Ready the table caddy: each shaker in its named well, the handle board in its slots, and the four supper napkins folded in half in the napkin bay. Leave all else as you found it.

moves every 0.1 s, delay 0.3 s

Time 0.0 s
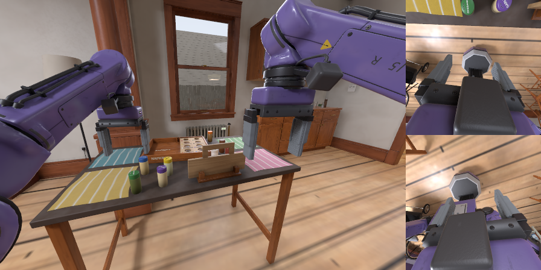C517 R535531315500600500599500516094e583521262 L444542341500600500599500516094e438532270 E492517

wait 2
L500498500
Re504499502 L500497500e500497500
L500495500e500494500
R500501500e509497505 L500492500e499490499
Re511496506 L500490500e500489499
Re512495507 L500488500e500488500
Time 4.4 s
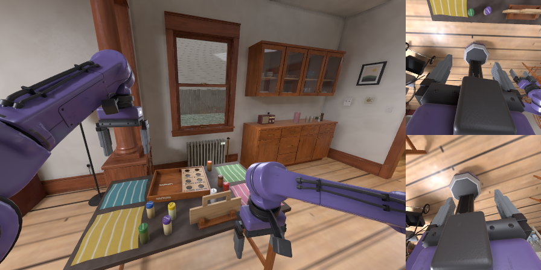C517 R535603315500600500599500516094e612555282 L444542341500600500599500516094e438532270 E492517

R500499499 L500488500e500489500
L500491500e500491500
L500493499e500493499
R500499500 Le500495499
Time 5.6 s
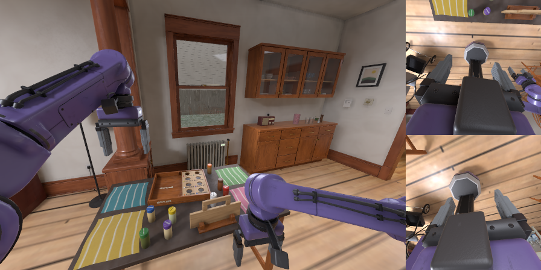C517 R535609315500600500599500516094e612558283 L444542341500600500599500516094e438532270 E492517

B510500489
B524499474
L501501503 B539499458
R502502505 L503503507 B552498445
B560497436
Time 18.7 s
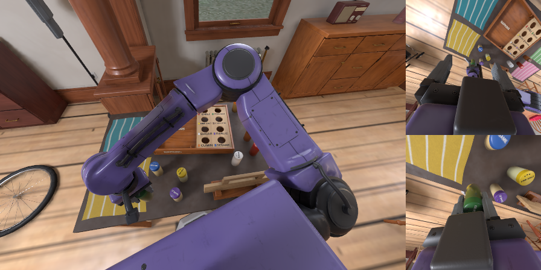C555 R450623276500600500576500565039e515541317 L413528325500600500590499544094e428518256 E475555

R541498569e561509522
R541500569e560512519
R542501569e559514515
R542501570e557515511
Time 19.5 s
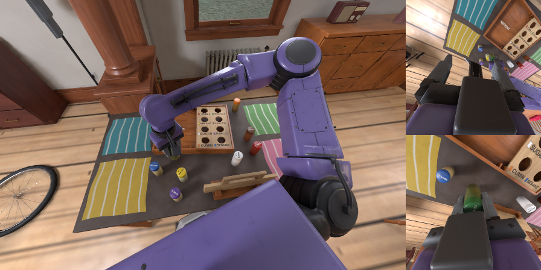C555 R471617315500600500575500566039e550542329 L413528325500600500590500544094e428518255 E475555

R542501569e537516499
R542501569e532516498
R541501569e527514497
R541500570e521514498
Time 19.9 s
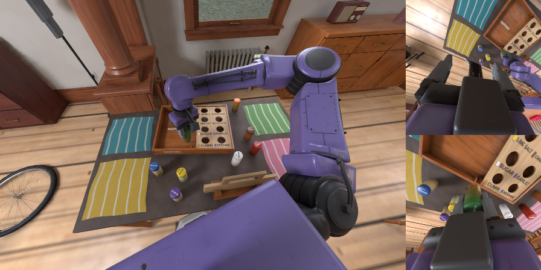C555 R483617336500600500575500566039e564547331 L413528325500600500590500544094e428518255 E475555

R541500569e517513498
R542500569e513513499
R542500569e507512501
R542500569e502511502
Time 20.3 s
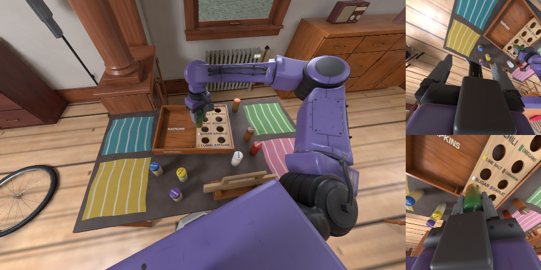C555 R495617357500600500575500566039e573552330 L413528325500600500590500544094e428518255 E475555

R540500567e496510504
R538502565e490510506
R535509559e488511506
R530517552e485515508
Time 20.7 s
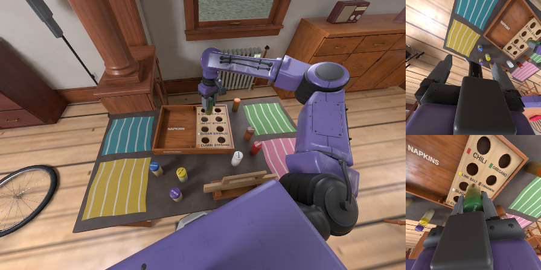C555 R509617380500600500576500566039e576556331 L413528325500600500590500544094e428518256 E475555

R524527540
R517533529
R510536518
R505535510
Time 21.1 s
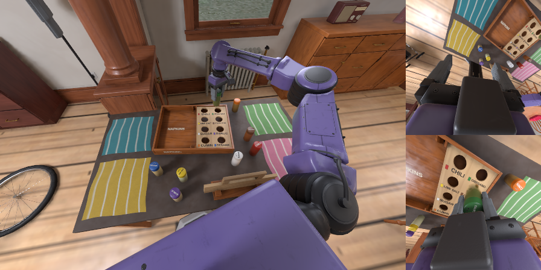C555 R517620395501600500576500565039e573559332 L413528325500600500590500544094e428518255 E475555

R501530504
R501524502
R500516500
hold
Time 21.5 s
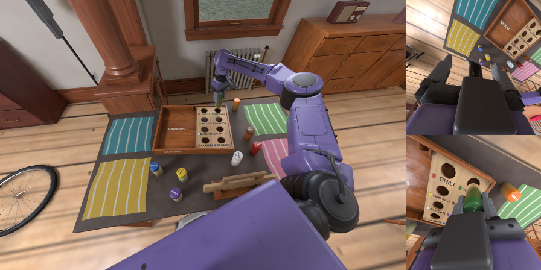C555 R521630401501600500576499566039e569564334 L413528325500600500590500544094e428518255 E475555

hold
hold
hold
R500504500
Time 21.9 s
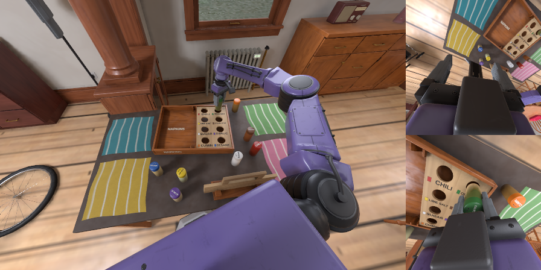C555 R521636402501600500576499565039e569566334 L413528325500600500590500544094e428518255 E475555

R500509500
R500514500500500501500
R499517500
R499518500e500511500
R500518499
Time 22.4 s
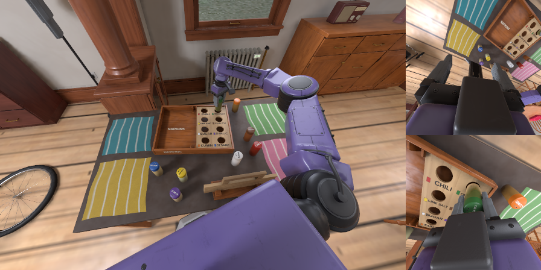C555 R521637402501600500576499566039e569567334 L413528325500600500590500544094e428518255 E475555

R500517499
R500514500
R500510500
hold
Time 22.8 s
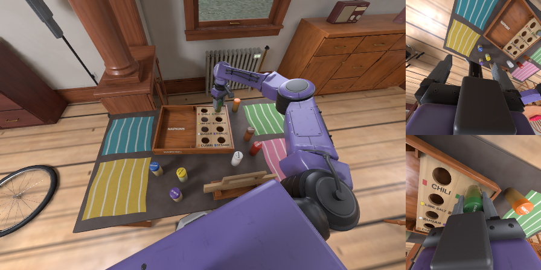C555 R521642401500600500576500566039e568569335 L413528325500600500590500544094e428518255 E475555

hold
hold
R500501499500501500521
hold
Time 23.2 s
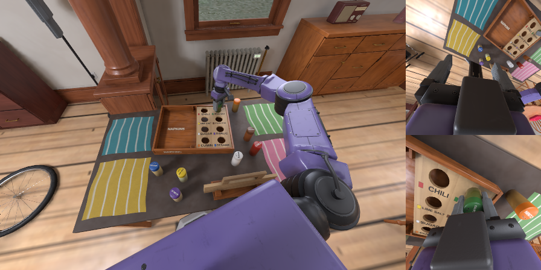C555 R521645402500600500576500565039e568571335 L413528325500600500590500544094e428518255 E475555

hold
R500500500500500500500
hold
hold
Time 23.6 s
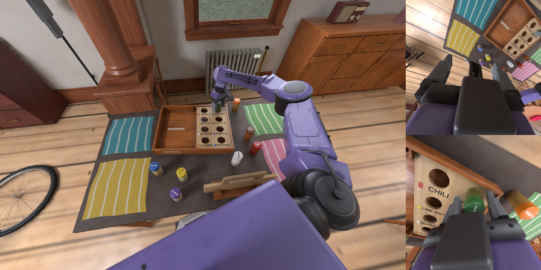C555 R521646401500600500576500565060e568571335 L413528325500600500590500544094e428518255 E475555

R500499500
R500494500
R500487500
R500479500
R500473500
R500468499
R500466500
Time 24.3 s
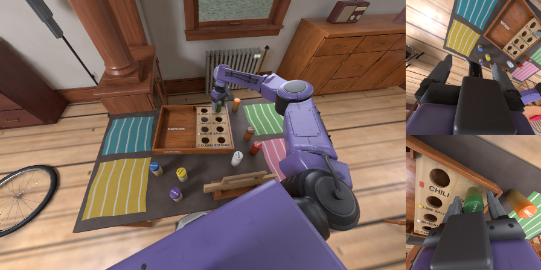C555 R521644401500600500576500565060e568571335 L413528325500600500590500544094e428518255 E475555

R500466500
R500470500e502492499
R500478500e502495499
hold
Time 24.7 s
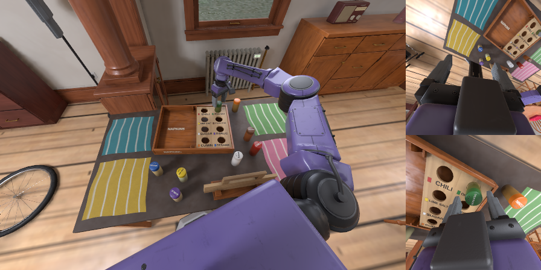C555 R521635402500600500576500565060e569567334 L413528325500600500590500544094e428518255 E475555

hold
hold
hold
R496500491
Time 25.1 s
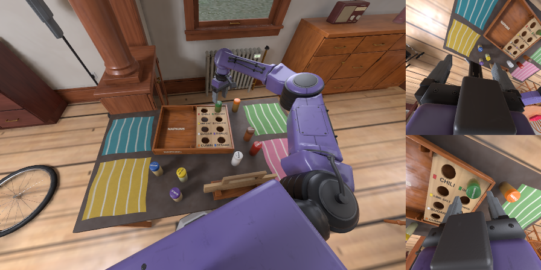C555 R521628402500600500576500565060e570564334 L413528325500600500590500544094e428518255 E475555

R492499482
R487499471
R483498462
R480498454
R477498446
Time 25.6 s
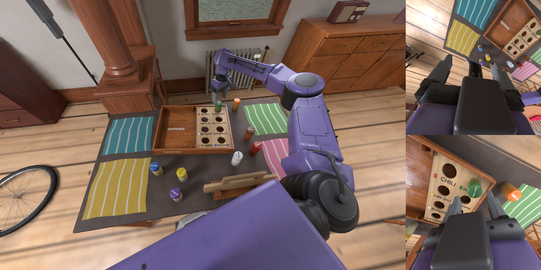C555 R520628399500600500576500565060e572563333 L413528325500600500590500544094e428518255 E475555

R473498440e517493492
R471498434
R470498432
R470498431
